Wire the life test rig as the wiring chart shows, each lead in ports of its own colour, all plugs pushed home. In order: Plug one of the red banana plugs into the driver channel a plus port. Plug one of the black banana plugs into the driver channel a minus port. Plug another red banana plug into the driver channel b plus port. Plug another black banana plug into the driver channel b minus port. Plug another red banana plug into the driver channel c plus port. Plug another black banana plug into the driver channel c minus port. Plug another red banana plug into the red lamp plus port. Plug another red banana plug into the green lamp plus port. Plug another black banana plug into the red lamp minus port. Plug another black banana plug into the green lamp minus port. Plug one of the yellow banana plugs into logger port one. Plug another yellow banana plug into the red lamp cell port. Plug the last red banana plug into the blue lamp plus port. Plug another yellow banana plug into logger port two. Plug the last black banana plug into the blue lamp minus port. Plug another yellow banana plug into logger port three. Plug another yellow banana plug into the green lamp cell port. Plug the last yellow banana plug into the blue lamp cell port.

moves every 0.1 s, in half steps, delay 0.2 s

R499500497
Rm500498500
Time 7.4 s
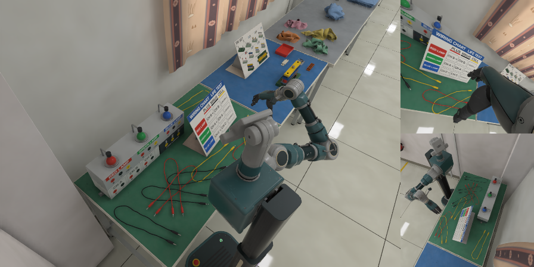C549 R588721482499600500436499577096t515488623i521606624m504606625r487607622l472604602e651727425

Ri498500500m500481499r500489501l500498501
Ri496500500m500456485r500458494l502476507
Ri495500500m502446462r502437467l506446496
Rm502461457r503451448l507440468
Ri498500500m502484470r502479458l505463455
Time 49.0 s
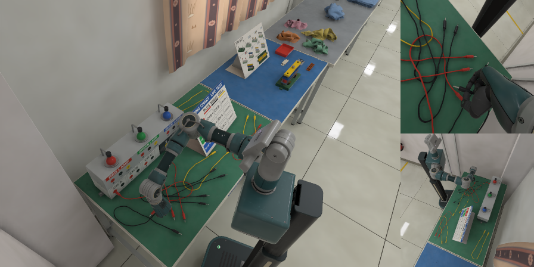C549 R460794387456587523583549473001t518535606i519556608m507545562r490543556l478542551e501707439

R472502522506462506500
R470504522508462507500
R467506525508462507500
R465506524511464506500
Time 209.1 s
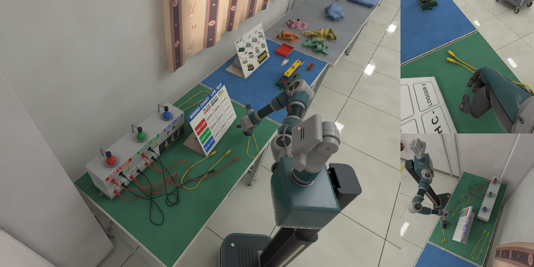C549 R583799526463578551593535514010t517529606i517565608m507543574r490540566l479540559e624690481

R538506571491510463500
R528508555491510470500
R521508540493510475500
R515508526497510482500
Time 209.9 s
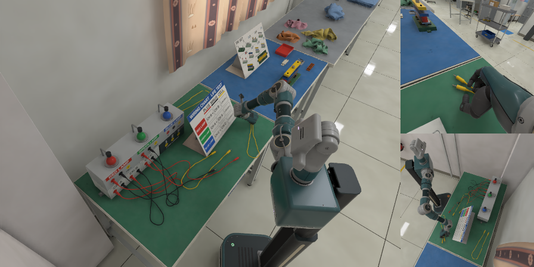C549 R596803547500589545600500500010t517529606i517565608m507543574r490540566l479540559e607698486

hold
hold
hold
R499498497
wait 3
R509504497
R520510496
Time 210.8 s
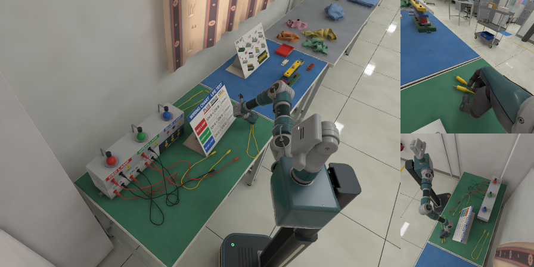C549 R596803547500589545600500500010t517529606i517565608m507543574r490540566l479540559e607698486

R524522497499498502500
R520530496
R512536495
R507534498
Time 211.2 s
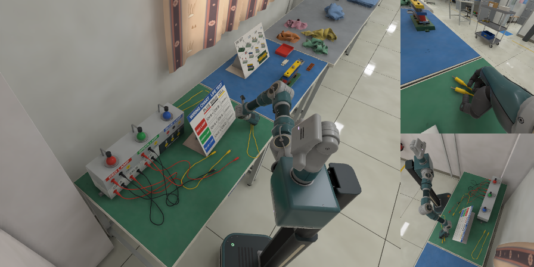C549 R600807547499589545600501501010t517529606i517565608m507543574r490540566l479540559e605699486

R503524505
R501512511
R500508513
R498508512
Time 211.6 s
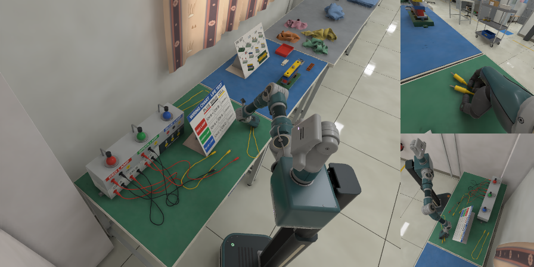C549 R601812548500589545600500501009t517529606i518564606m507543574r490540566l479540559e600702487

R498508508t501502500i500500502
Rt500504501i500498503
Rt500504501
Rt500504501i500498503
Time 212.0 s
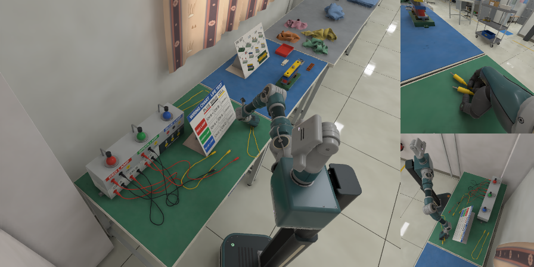C549 R601812550500589545600500500006t518531606i519561606m507543574r490540566l479540559e599703487

Ri500498502
Rt499503500i499503502
Rt499499500i499502502
Rt500502498i500498500m500500499r500500499
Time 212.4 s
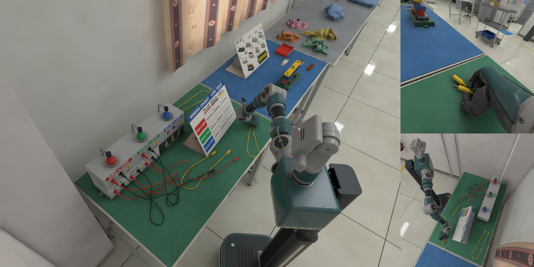C549 R601812550500589545600500500002t518534606i519559606m507543574r490540566l479540559e599703487

Rt500506497i501493499m500500497r500500497l500500497
Rt500509496i501492498
Rt500509496i501492498m500500497r500500497
R494500498m500500497r500500497l501501498
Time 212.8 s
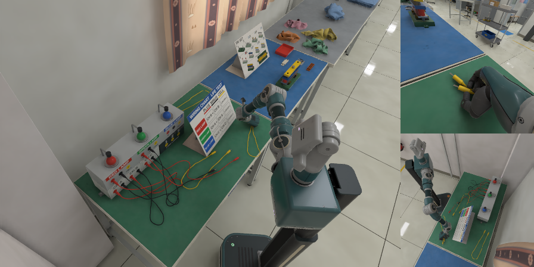C549 R601812550500589545600500500000t518535605i519557605m507543572r490540563l479540557e599703487

R495494496m500500497r500500497l501501498
R495486496t501509496m500500497r500500497l500501498
R496478494t501509496i502491497m500500497r500500497l500500498
R498468493t501508497i502492497m500500497l500500498
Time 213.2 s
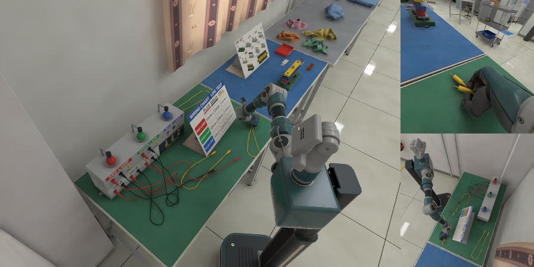C549 R601811550499589545600501501000t518536605i519557607m507543568r490540560l479541554e600702487

R501466492t500505498i500495498m500500497r500501498l500501498
R502476494t500504498i500496498m500500497l500501498
Rm500501498
Rr499501499
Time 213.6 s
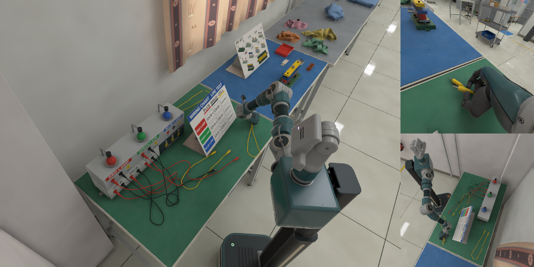C549 R601806549499589545600500501000t518536606i519557608m507543564r491541557l478542551e605698486

Rm500501499
R498498493
R490490478501498498500i500496498r500502499
R478480459501494498500e505488497
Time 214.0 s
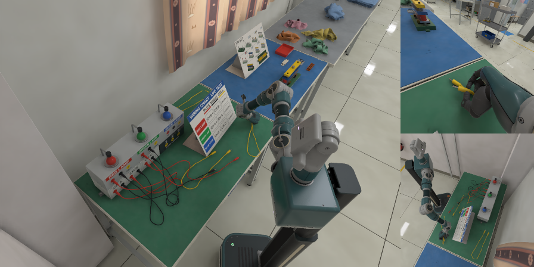C549 R600806549499589545600500501000t518536606i519557608m507545563r490541557l478542551e605698486

R462476437501494496500
R451478419500494494500
R442482412500492494500t501505498i501495498
R442486412499492496500t501506497i501494497
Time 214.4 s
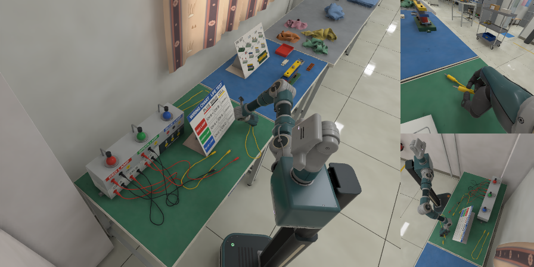C549 R593802537500589545600498504000t518536606i518557608m507545563r490543556l478542551e608695486

R440488413499492497500t501507496i502493496
R438488413498492499500t501508496i502492496
R437488414500492500500t501509495i502491495
R437488414499492502500t501510495
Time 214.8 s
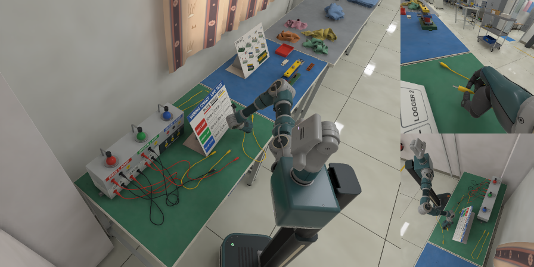C549 R579799517499590544599496511000t518536606i520557608m507545563r490543556l478542551e606696486

R437488416497492503500t501511495i501490494
R436488418497490503500
R434488420498490506500
R431490421498488508500
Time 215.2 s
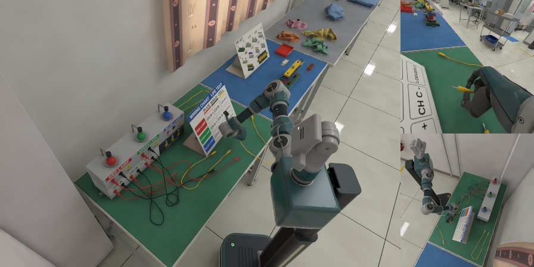C549 R567797503495590543599497517000t518536606i520557608m507545563r490543556l478542551e600699487

R430490425495488509500t501507496i500492496
R429490427495488509500t500504498i499495498
R427490428494486511500
R424490431494484513500
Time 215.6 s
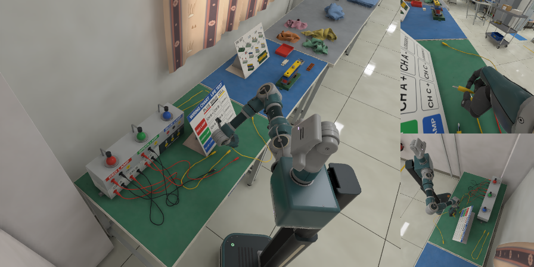C549 R552795487486591540597504525000t518536606i518557608m507545563r490543556l478542551e592704487

R422490437493484515500t501505498i501495497
R419492440491482516500e452516493
R417494444490480518500e456508494
R413494451487478519500
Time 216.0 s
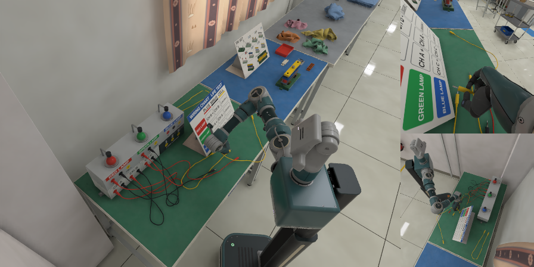C549 R532793472471590532591516537000t518536606i518557608m507545563r490543556l478542551e581709486

R410498460487478519500
R407500470485476520500
R403504481485474520500
R403508494485474520500t501506497i501494497
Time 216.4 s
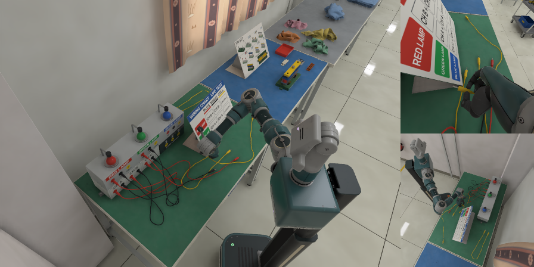C549 R512793464455588517581532549000t518536606i518557608m507545563r490543556l478542551e573711484

R404514511483474520500t501507496i501493496
R406518524483474520500t501508496i502492496
R408524537486476517500t501509495i502491495
R414530544487480513500t501511494i502490494
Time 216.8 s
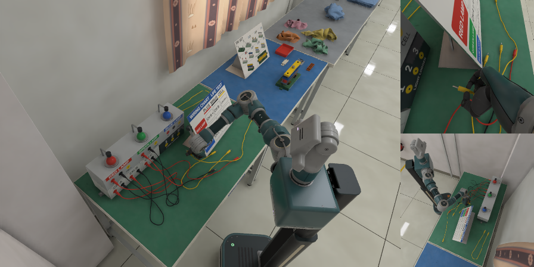C549 R491796466442582498566548558000t518536606i519557608m507545563r490543556l478542551e569712483

R429530544491484510500e476510490
R445526541493488508500e474508489
R462520532496492505500
R477516520
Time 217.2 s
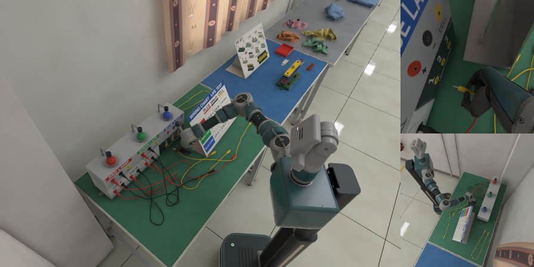C549 R478802474439578487557555561000t518536606i518557608m507545563r490543556l478542551e564714481

R489506509
R497500501t501507496i502493496
Rt501505498i501495498
hold
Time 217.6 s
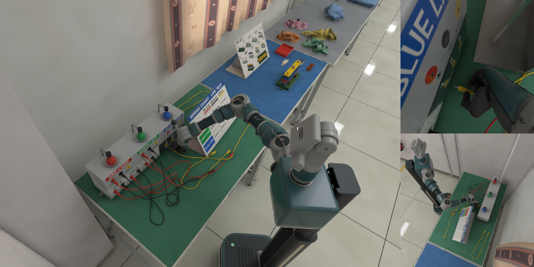C549 R474804477439577485556556561000t518536606i519557608m507545563r490543556l478542551e562715480

hold
hold
hold
hold
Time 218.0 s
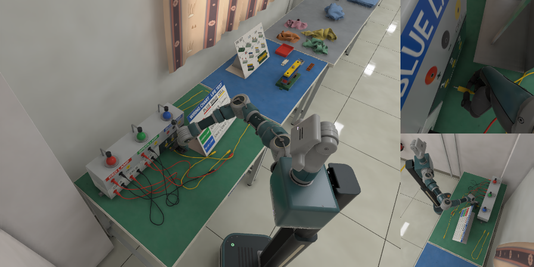C549 R474804477439577485556556561000t518536606i519557608m507545563r490543556l478542551e562715480

R505498497
hold
R503498499
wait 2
R497498503499498502500
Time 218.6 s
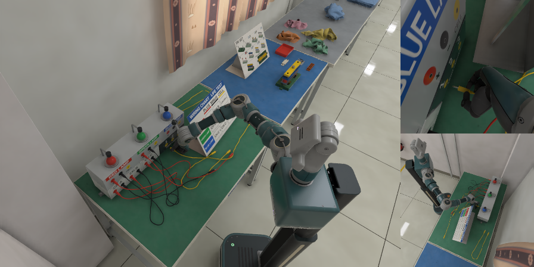C549 R474804477439577485556556561000t518536606i519557608m507545563r490543556l478542551e562715480

R491498510
R491498510
R491498508502500501500
R494498504
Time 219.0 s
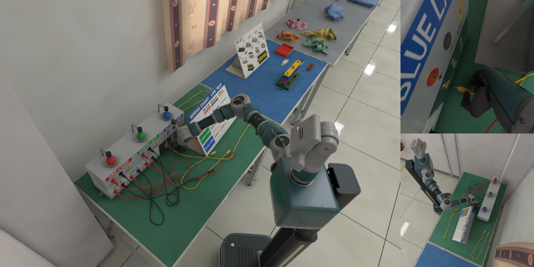C549 R473804478438577484555557562000t518536606i519557608m507545563r490543556l478542551e561716480

R494498504
R495498503
R495498503
R495498503
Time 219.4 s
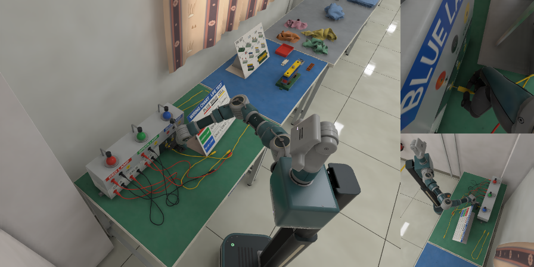C549 R471804480438577485555556562000t518536606i519557608m507545563r490543556l478542551e560716479

R497498503
hold
Ri501495497
Rt501506497i501494496
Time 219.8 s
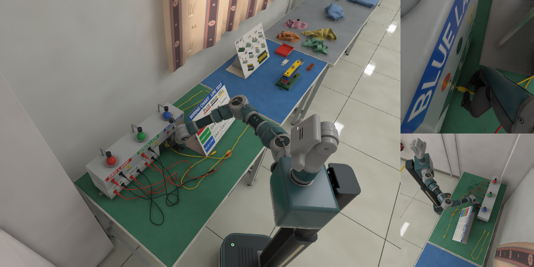C549 R470804481438577485555556562000t517536606i519557608m507545563r490543556l478542551e560716479

Rt501508496i501493495
R498498499t501511495i502490494m500500501
R494498504t502517491i503484490r500500501l500500501
R489496507t503521487i504480486
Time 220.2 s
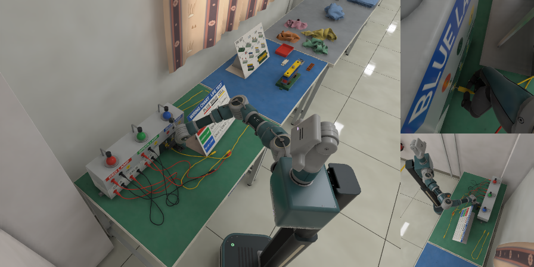C549 R470804481438577485555556562000t517536606i518557608m507545563r490543556l478542551e560716479

R489494509
R489494509t504521486i504479484r500500499l500500499
R489494509m500500499
R486494510501500503500
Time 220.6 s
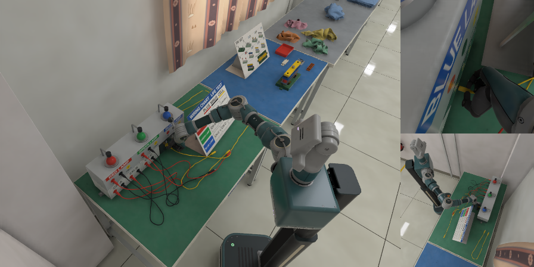C549 R469804482438577485555556562000t516537606i519557608m507545563r490543557l478542552e558717478

R486494512
R485492514
R489492509
hold
